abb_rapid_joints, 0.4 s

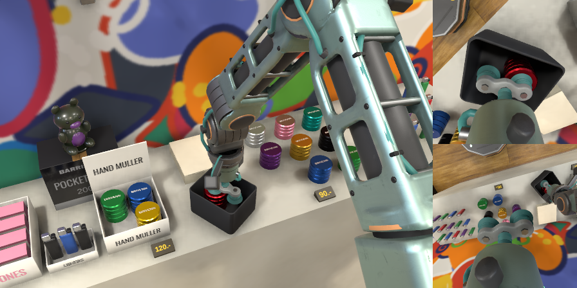R joints 149 -15 63 70 72 -68 -8, 450 90 387, 0 0 -100, 0 100 0, 40. L joints 130 -5 -12 107 -13 -23 -52, 522 276 56, 0 0 -100, 81 59 0, 0. Torso joints 629. Camera -9 503 713, 69 -27 -67, -37 -93 -1
T_ROB_R: MoveAbsJ [148.6,-15.0,63.0,69.7,71.7,-67.5,-8.4], vmax, fine, tool0;
T_ROB_R: g_MoveTo 40.0;
T_ROB_L: MoveAbsJ [130.0,-5.1,-11.7,107.1,-13.2,-23.1,-52.5], vmax, fine, tool0;
T_ROB_L: g_MoveTo 0.0;
Set_torso [628.7];

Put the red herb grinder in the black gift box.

T_ROB_R: MoveAbsJ [148.6,-15.1,62.8,69.5,71.7,-67.7,-8.5], vmax, fine, tool0;
T_ROB_L: MoveAbsJ [129.7,-5.0,-11.6,106.9,-13.4,-23.4,-52.5], vmax, fine, tool0;
T_ROB_L: g_MoveTo 40.0;
